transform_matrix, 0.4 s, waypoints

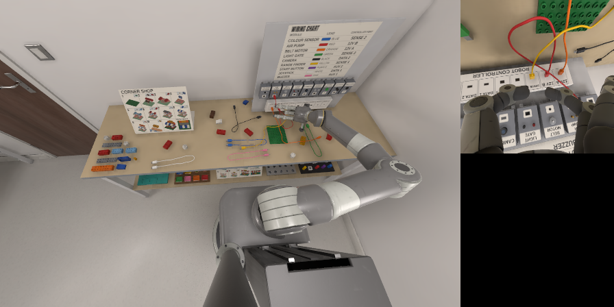R 713 -315 134, 76 16 -63, -4 98 21, 26, tips 0 -26 158, 30 125 157, 0 24 160, -30 124 157. Base. Head -4 62. Camera 5 152 923, 47 -3 -88, -7 -100 0
matrix: -0.647 -0.035 0.762 0.713 0.135 0.978 0.160 -0.315 -0.751 0.206 -0.628 0.134; gripper: 0.026; thumb: 0.000 -0.026 0.158; index: 0.030 0.125 0.157; middle: 0.000 0.024 0.160; ring: -0.030 0.124 0.157
base: 0.000 0.000 0.000
head: -0.070 1.081

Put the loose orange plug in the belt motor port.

matrix: -0.675 0.079 0.733 0.632 0.192 0.979 0.071 -0.337 -0.712 0.189 -0.676 0.185; gripper: 0.027; ring: -0.030 0.125 0.157
head: -0.068 1.081
